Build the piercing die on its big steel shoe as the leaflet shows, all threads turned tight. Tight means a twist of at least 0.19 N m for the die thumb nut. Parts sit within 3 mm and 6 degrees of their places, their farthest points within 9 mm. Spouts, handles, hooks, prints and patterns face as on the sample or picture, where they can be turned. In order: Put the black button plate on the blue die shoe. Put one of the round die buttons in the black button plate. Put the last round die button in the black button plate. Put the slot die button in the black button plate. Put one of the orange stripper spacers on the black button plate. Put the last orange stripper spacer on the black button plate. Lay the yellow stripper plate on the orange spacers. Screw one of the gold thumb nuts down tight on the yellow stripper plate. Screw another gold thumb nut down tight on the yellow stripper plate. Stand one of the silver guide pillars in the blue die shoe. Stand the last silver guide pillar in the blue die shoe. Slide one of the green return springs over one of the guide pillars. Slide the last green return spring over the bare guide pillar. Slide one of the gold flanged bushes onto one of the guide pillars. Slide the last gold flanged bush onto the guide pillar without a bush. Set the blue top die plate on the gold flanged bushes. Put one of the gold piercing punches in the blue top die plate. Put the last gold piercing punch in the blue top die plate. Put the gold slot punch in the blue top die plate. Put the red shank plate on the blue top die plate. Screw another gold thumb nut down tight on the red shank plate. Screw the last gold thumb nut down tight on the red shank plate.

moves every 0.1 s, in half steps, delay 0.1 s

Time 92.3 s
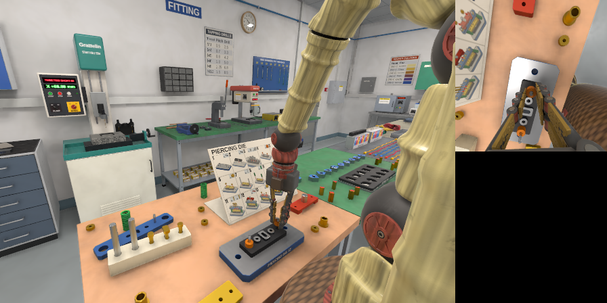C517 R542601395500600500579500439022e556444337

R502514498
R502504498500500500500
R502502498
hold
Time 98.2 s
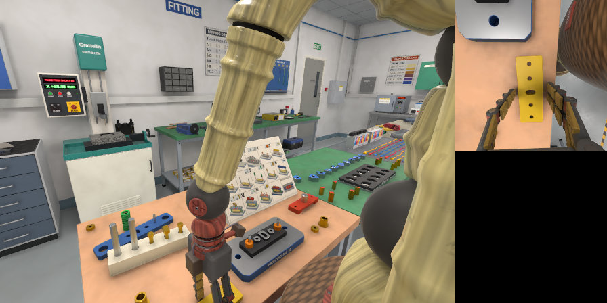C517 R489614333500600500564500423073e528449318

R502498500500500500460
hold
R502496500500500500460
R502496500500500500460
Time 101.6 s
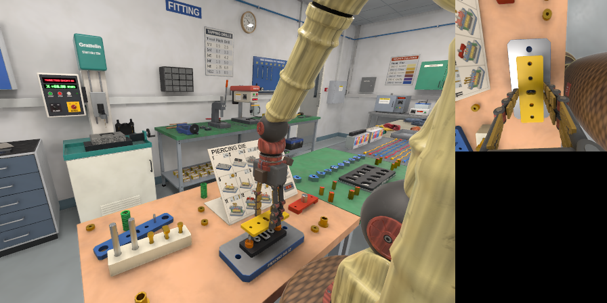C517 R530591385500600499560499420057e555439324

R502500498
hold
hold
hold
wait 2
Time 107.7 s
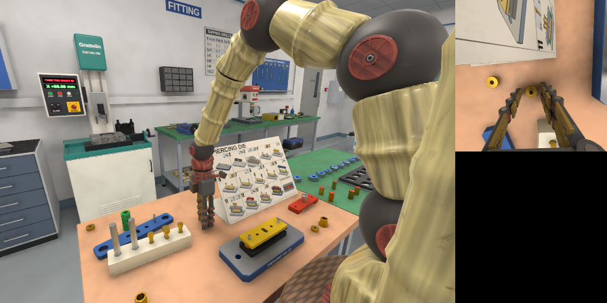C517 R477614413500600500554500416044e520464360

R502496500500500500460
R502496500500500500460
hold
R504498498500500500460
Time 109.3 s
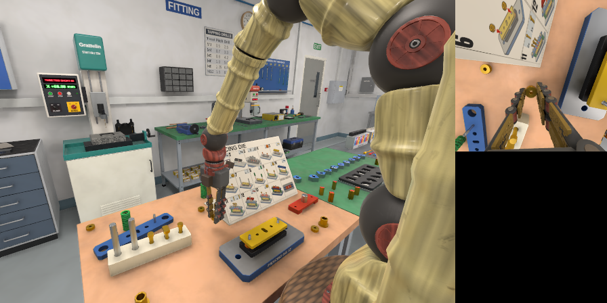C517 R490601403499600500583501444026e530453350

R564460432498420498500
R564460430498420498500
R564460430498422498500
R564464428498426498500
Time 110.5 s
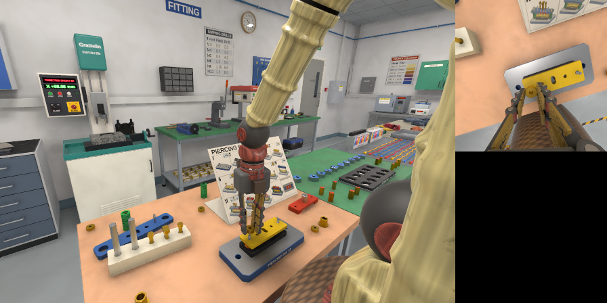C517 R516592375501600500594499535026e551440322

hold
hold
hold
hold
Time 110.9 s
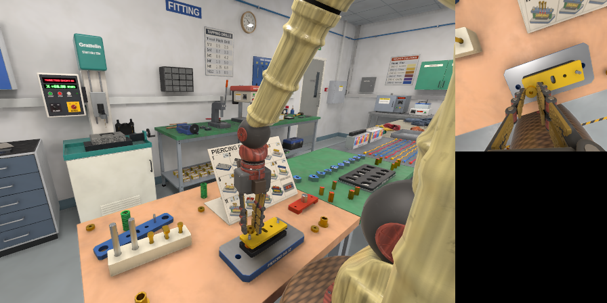C517 R516592375501600500594499535026e551440322

hold
R502502498
R500508496502500500500
R500510496
R502510498
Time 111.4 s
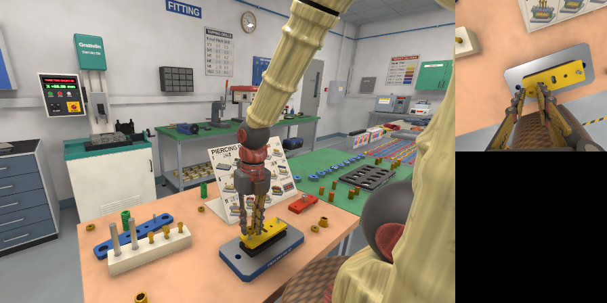C517 R516593375501600500594499535026e550440323

R504510500500500500500
R502510500
R502506500
R502502500
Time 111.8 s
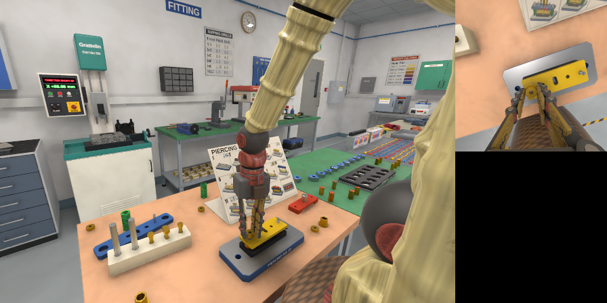C517 R516596375502600500594498535026e549441325

hold
hold
R502500500500528500500
R502500500500558500500
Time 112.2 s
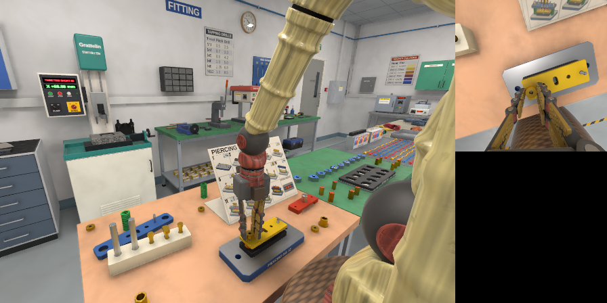C517 R516596374501600501594499535026e549441325

R502500500500586500500
R502500500500602500500
R502500500502612500500
R502500500502614500500
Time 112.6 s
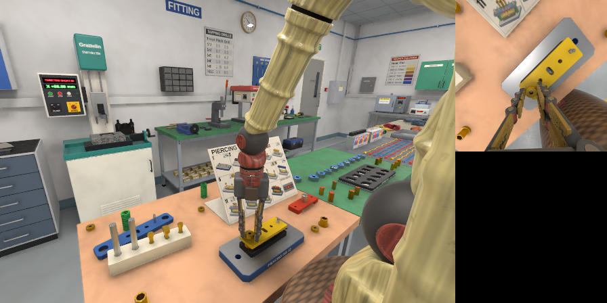C517 R515596375501600500598499481026e549441325

R504500500500614500500
R504500500500614500500
R504500500502616500500
R504500500502616500500
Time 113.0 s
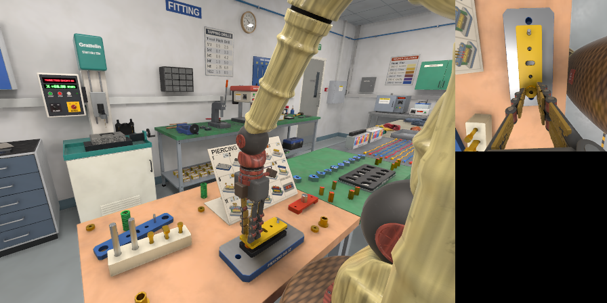C517 R515596375501600499553499415026e549441326

R504500500502614500500
R504500498502614500500
R504500498502616500500
R504500498502616500500
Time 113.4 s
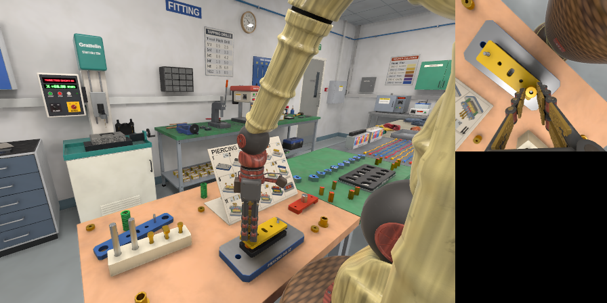C517 R515596375500600499474499404026e549441326

R504500498502614498500
R504500498502614498500
R504500496502614498500
R502500496502616498500
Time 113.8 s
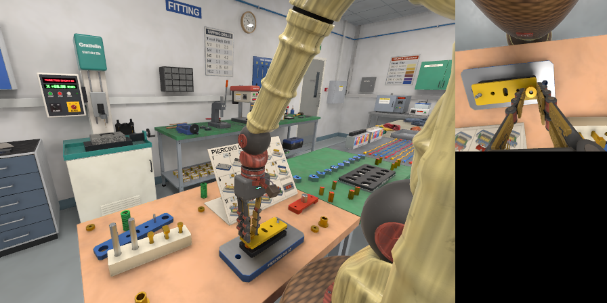C517 R516596375499600499411499454026e549441326

R502500496502616498500
R502500496500614498500
R502500496500614500500
R502500496500614500500
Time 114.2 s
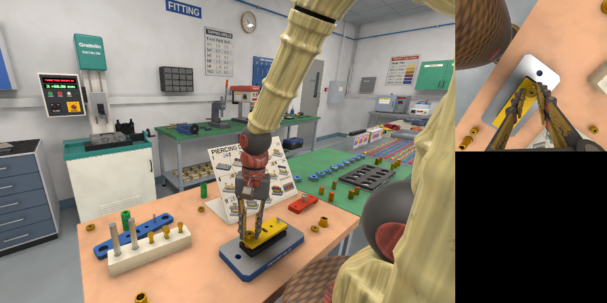C517 R516596375499600500406499534026e549441325

R502500496500614498500
R500500498500614500500
R500500498500616500500
R500500498500616500500
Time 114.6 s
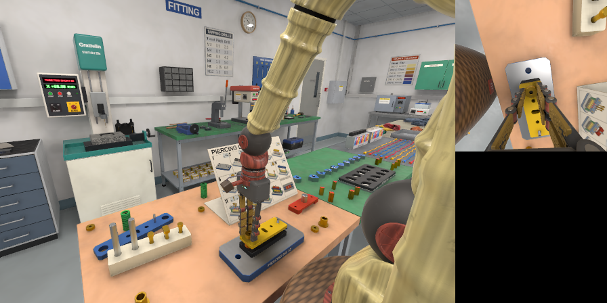C517 R516596375500600501460499592026e549441325

R500500498500614500500
R500500498500612500500
R500500500502596500500
R500500500500574500510
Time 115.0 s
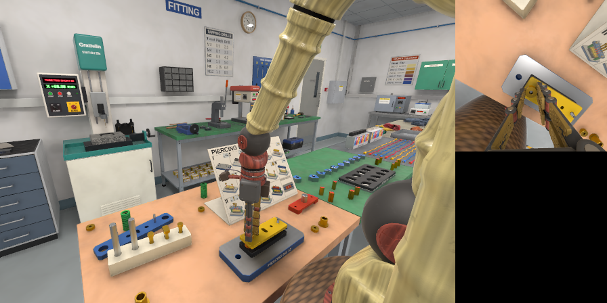C517 R516596375501600501540499592026e549441325

R500500500500544500508
hold
hold
hold
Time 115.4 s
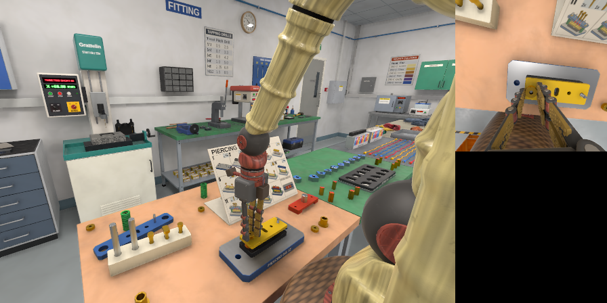C517 R516596375501600500569499572026e549441325

hold
hold
hold
hold
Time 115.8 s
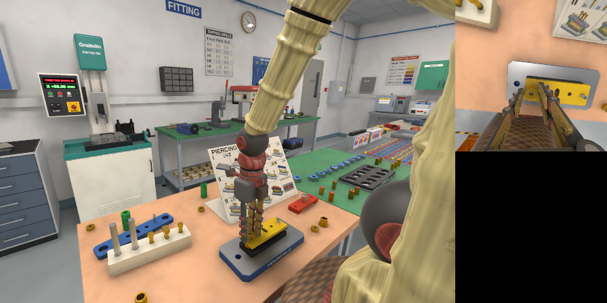C517 R515597375501600501569499572034e549441325

R504498500500474500500
R504498500500442500500
R502498498500414500500
R502496498500396500500
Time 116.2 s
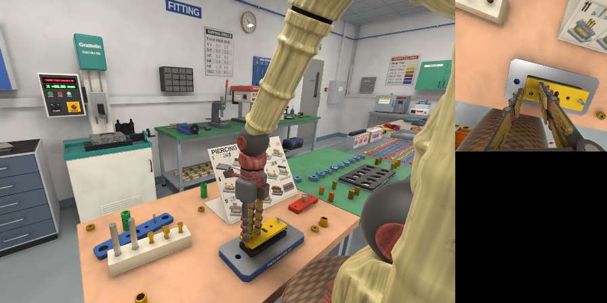C517 R516597375501600501554499584034e549441325

R502496500500388500500
R504498500498386500500
R504498500498386500500
R502498500498386500500
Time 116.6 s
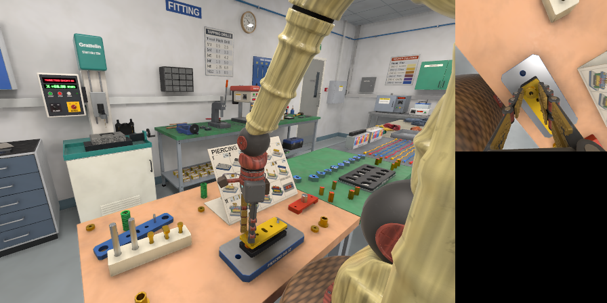C517 R516597375500600501479499598034e549441325

R502496500500386500500
R502498498500384500500
R504498498498384500500
R504498500498386500500
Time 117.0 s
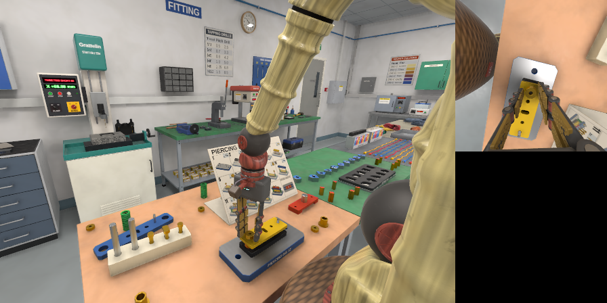C517 R515597375500600501414500550034e549441325

R502496502498386502500
R502496500500386500500
R502498498500386500500
R502498498500386500500
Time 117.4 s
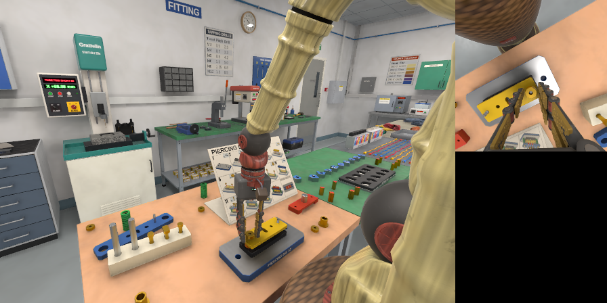C517 R516597375500600499405500470034e549441326

R502498500498386500500
R504496500498386500500
R504496500498386500500
R502498498500386500500
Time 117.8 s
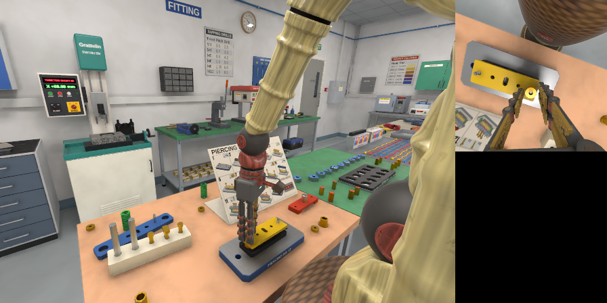C517 R516597375501600499458499409034e548441326

R502498498500384500500
R502498498500384500500
R502496500498386502500
R502496500498386500500
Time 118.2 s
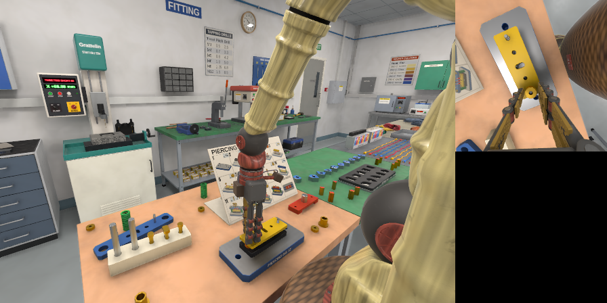C517 R515597375502600499539499408034e548441326

R504498500500386500500
R502498498500386500500
R502498498500386502500
R502496500498388500500
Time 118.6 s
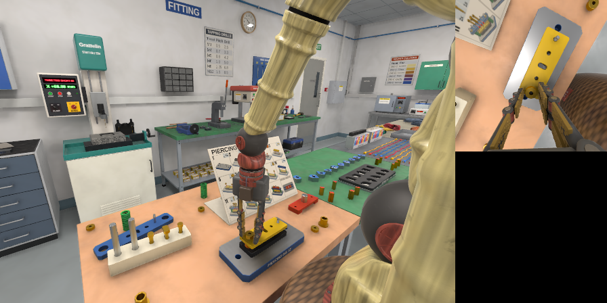C517 R515597375502600500594498466034e548441326

R504496500498404500500
R502496500500426500500
R504498498500458500500
hold
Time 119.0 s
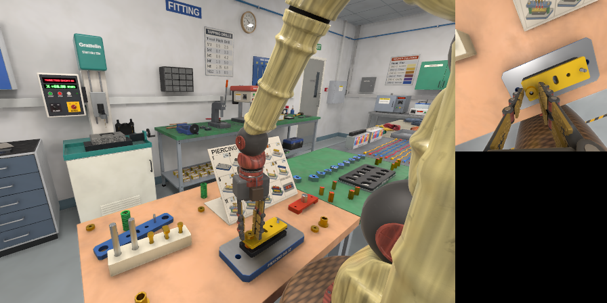C517 R515597375502600500594498534034e548441326

hold
R502498500500500502466
hold
hold
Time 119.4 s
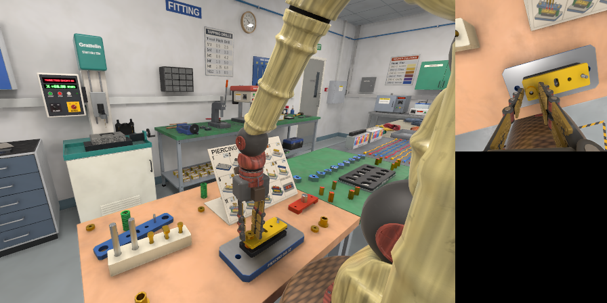C517 R515597375502600501591498541034e548441326

hold
hold
hold
hold
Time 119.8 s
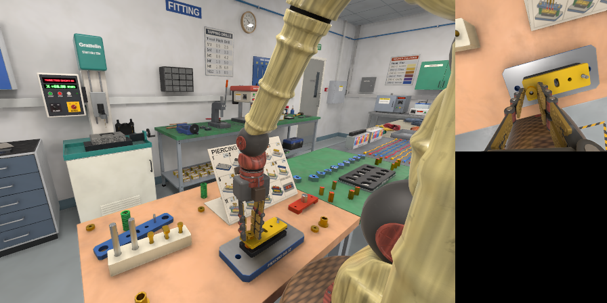C517 R516597375501600501591499541027e548441326

hold
hold
hold
hold
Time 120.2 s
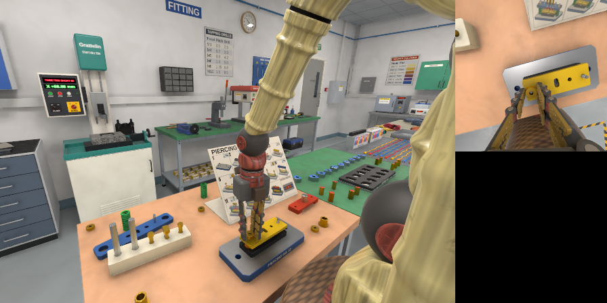C517 R516597375501600501591499541026e548441326

hold
R502496500500528500500
R502496500500558500500
R502496500500586500500
R502496500502604500500
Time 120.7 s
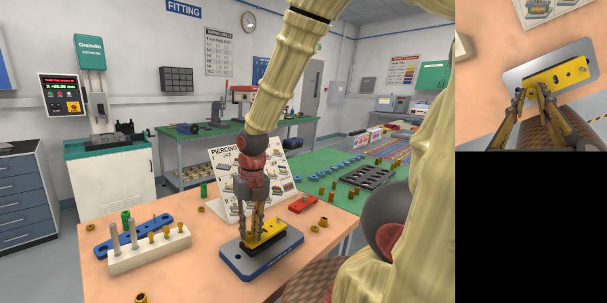C517 R516597375501600500598499522026e548441326

R502496500502612500500
R502496500502614500500
R502496500500614500500
R502496500500614500500
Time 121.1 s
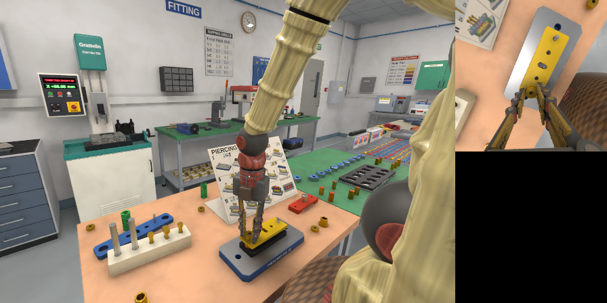C517 R515597375501600499584499447026e548441326

R504496498502614500500
R504496498502616500500
R504496498500616498500
R504496498502614500500
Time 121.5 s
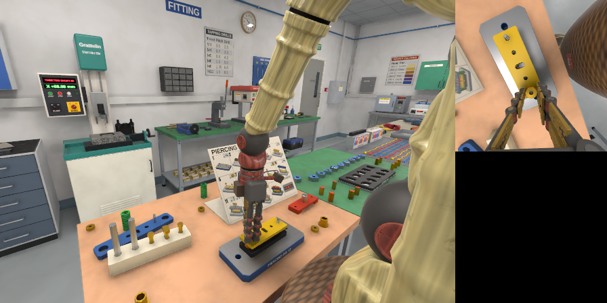C517 R515597375501600499517499402026e548441327

R504496498502614500500
R502496498500614500500
R502496498502614498500
R502496498502614498500
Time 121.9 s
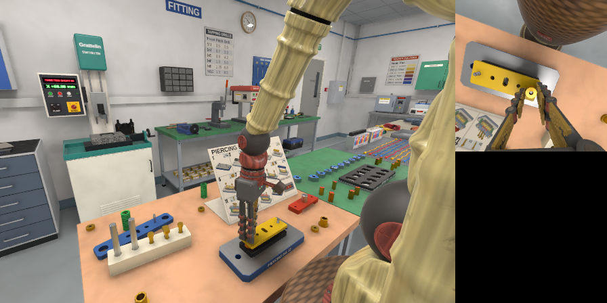C517 R516597375500600499439499421026e548441327

R502496498502614500500
R502496498502614498500
R502496498502616498500
R502496498502616498500
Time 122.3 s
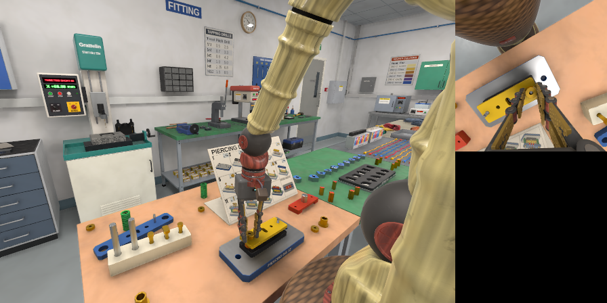C517 R516597375499600499400499491026e549441326

R502496498500614498500
R502496498500614500500
R502496498500614498500
R500496498500614498500
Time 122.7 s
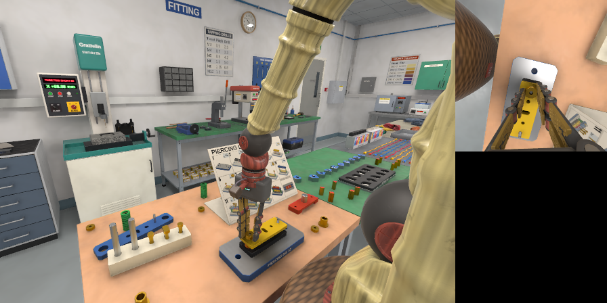C517 R516597375499600501427499568026e549441326

R500496498500614500500
R500496498500614500500
R500496498500614500500
R502496498502612500500
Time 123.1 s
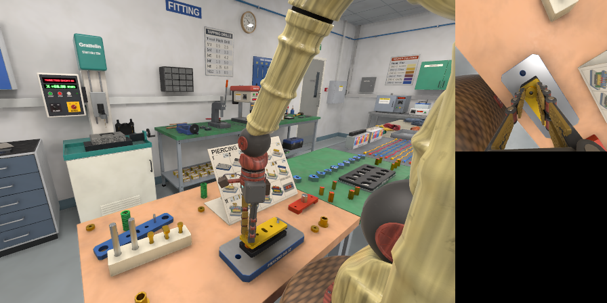C517 R516597375500600501501499600026e549441326

R502496500502596500500
R502496500500576500510
R502496500500544500508
hold
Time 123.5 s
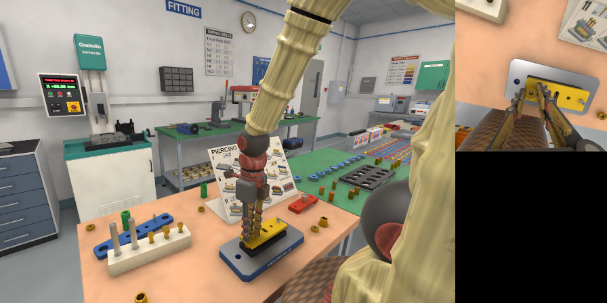C517 R516597375501600500565499576026e548441326

hold
hold
hold
hold
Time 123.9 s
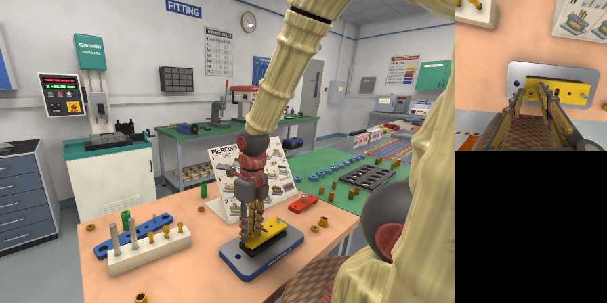C517 R516597375501600500570499572034e548441326

hold
R502498498500472500500
R502498498500442500500
R502498500500414500500
R504496500500396500500
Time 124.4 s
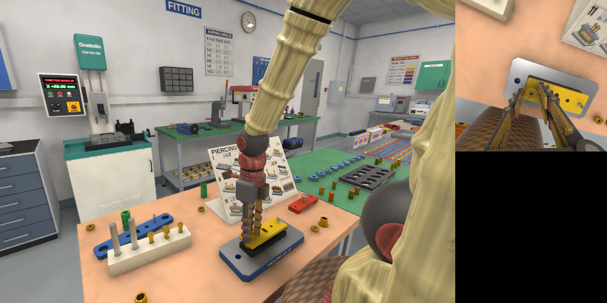C517 R515597375501600501548499588034e548441326

R504496500500388500500
R502498500498386500500
R502498500498386500500
R502498500498386500500
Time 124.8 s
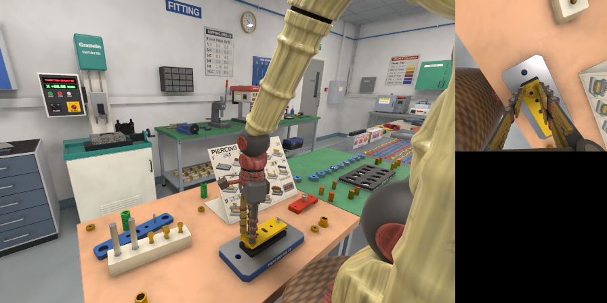C517 R516597375501600501469499595034e548441326

R504496500500386502500
R504496500500384502500
R502496498498386500500
R502498498498386498500
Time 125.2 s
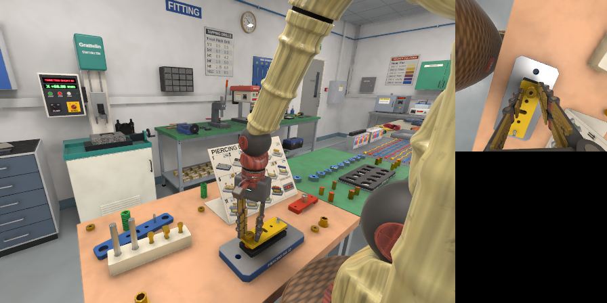C517 R516597375499600500409499541034e549441326

R502498500500386500500
R502498500500386502500
R502496500498386500500
R504496500500384500500
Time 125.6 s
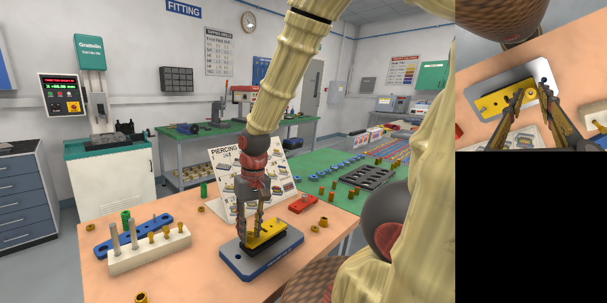C517 R515597375499600499408499461034e548441326

R502498500500384500500
R504498498500386500500
R502498498498386500500
R502498498498386500500
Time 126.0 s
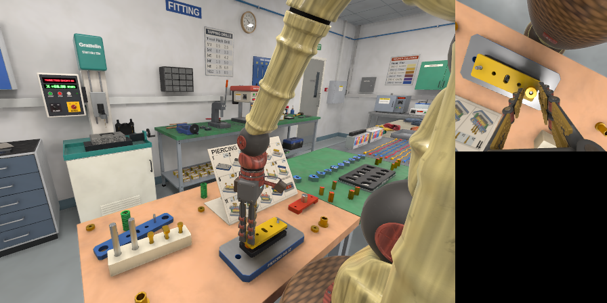C517 R516597375500600499467499405034e548441327

R502498500500386500500
R504496500500386500500
R504496498500386500500
R502496498498386500500
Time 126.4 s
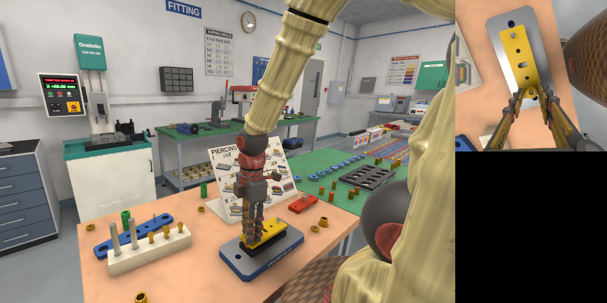C517 R516597375502600499548499412034e548441327

R502498498498386500500
R502498500500386500500
R504498500500386502500
R504496498498388502500
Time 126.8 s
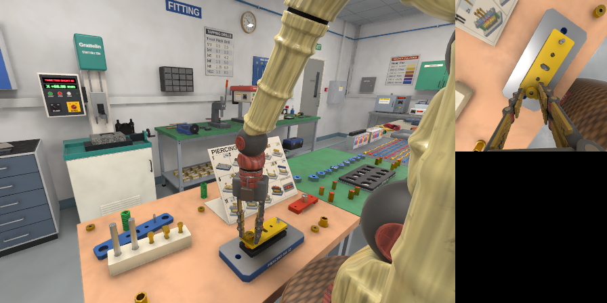C517 R515597375502600500597498476034e547441327

R502496500498404500500
R502498500500426500500
R502498500500458500500
R502498498500484500500
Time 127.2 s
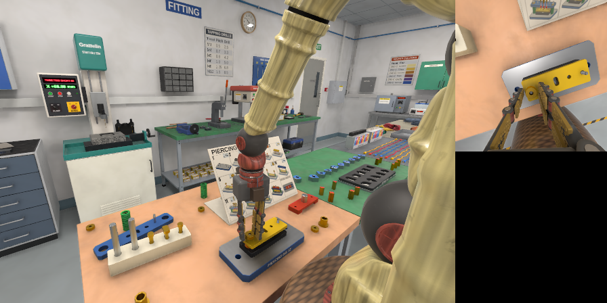C517 R516597375502600500593498538034e548441327

R502496500
R502496500500500502466
hold
hold
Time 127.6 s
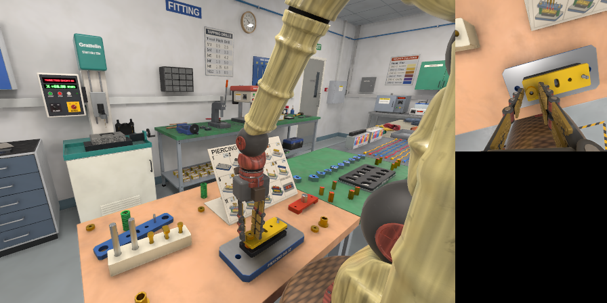C517 R515597375501600500591499541034e548441327

hold
hold
hold
hold
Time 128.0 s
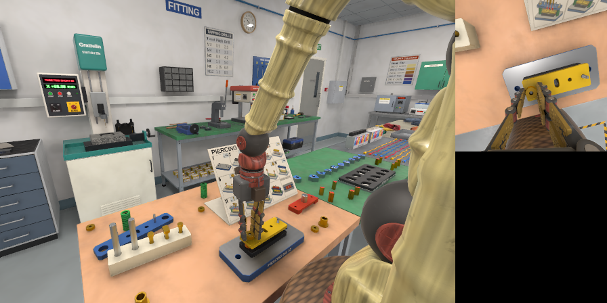C517 R516597375501600500591499541026e548441327

hold
hold
hold
R502498498500528500500
